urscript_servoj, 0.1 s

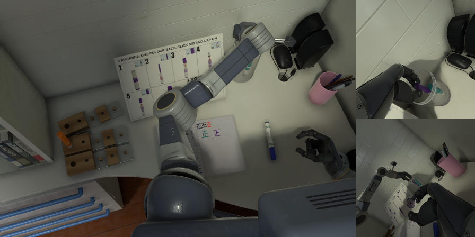R joints 77 -13 -39 87 86 -90 -13, 401 -108 143, 0 100 6, 100 -1 4, 29, tips 15 25 124, 24 69 125, 6 69 126, -10 40 66, -21 39 60. L joints 11 65 -57 57 22 -73 44, 693 115 171, 1 4 -100, -99 -17 -2, 13, tips 16 -33 125, 24 -62 126, 6 -59 126, -10 -43 57, -22 -42 51. Torso joints 581. Base. Camera -14 197 1132, 38 8 -92, 23 -97 1
servoj([1.3383, -0.2227, -0.6781, 1.5125, 1.5020, -1.5765, -0.2331]) # right
rq_move(178) # right
set_thumb([0.015, 0.025, 0.124]) # right
set_index([0.024, 0.069, 0.125]) # right
set_middle([0.006, 0.069, 0.126]) # right
set_ring([-0.010, 0.040, 0.066]) # right
set_little([-0.021, 0.039, 0.060]) # right
servoj([0.1980, 1.1296, -0.9961, 0.9866, 0.3907, -1.2827, 0.7755]) # left
rq_move(222) # left
set_thumb([0.016, -0.033, 0.125]) # left
set_index([0.024, -0.062, 0.126]) # left
set_middle([0.006, -0.059, 0.126]) # left
set_ring([-0.010, -0.043, 0.057]) # left
set_little([-0.022, -0.042, 0.051]) # left
set_torso([0.581])
set_base([0.000, 0.000, 0.0000])

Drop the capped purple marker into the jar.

rq_move(177) # right
set_index([0.024, 0.068, 0.125]) # right
set_middle([0.007, 0.069, 0.126]) # right
rq_move(208) # left
set_thumb([0.016, -0.031, 0.124]) # left
set_index([0.024, -0.065, 0.125]) # left
set_middle([0.006, -0.062, 0.126]) # left
set_ring([-0.010, -0.043, 0.056]) # left
set_little([-0.022, -0.042, 0.052]) # left
set_base([0.000, 0.000, -0.0001])
